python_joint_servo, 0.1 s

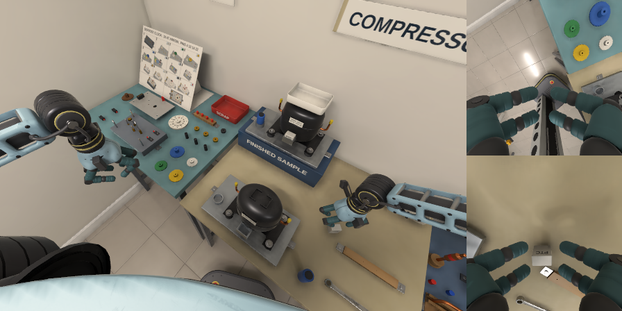R joints 81 57 -121 103 -105 54 -52, 402 -281 841, -2 0 -100, 23 -97 0, 38, tips 18 -28 112, 19 27 112, -19 27 112, -19 -27 112. L joints 104 103 -109 133 -97 88 -20, 317 386 1038, 0 1 -100, 64 -77 -1, 14, tips 19 15 109, 19 -15 109, -19 -15 109, -19 15 109. Torso joints 801. Base. Camera 124 17 1492, 58 13 -80, 22 -97 0
right.servo_j([1.413, 1.000, -2.116, 1.791, -1.834, 0.948, -0.904])
right.gripper.move(0.038)
right.move_thumb(0.018, -0.028, 0.112)
right.move_index(0.019, 0.027, 0.112)
right.move_middle(-0.019, 0.027, 0.112)
right.move_ring(-0.019, -0.027, 0.112)
left.servo_j([1.815, 1.803, -1.902, 2.313, -1.688, 1.543, -0.357])
left.gripper.move(0.014)
left.move_thumb(0.019, 0.015, 0.109)
left.move_index(0.019, -0.015, 0.109)
left.move_middle(-0.019, -0.015, 0.109)
left.move_ring(-0.019, 0.015, 0.109)
torso.move(0.801)
base.move(0.000, 0.000, 0.000)

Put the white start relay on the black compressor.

right.servo_j([1.396, 0.982, -2.118, 1.774, -1.842, 0.932, -0.896])
right.gripper.move(0.039)
right.move_thumb(0.019, -0.027, 0.112)
right.move_middle(-0.019, 0.028, 0.111)
right.move_ring(-0.019, -0.028, 0.112)
